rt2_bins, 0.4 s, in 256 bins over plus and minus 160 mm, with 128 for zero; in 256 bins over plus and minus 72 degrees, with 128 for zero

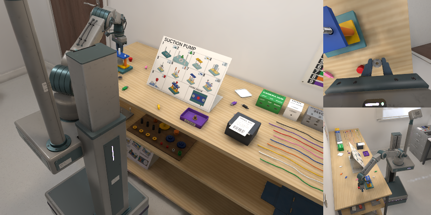R 429 -578 53, 0 1 -100, 100 -9 0, 26. Base. Camera -739 370 751, 49 -62 -62, -75 -66 7

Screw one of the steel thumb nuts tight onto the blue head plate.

0 105 169 198 128 127 181 254 128 128 128
